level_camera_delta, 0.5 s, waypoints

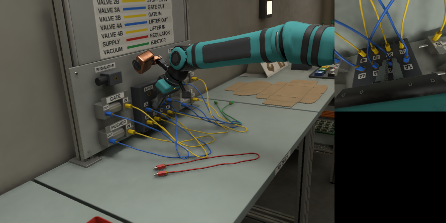R -61 347 1154, -49 79 36, -59 0 -81, 14. Camera 472, -2 31 95, 100 7 0

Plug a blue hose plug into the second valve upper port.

R498500501501499501515
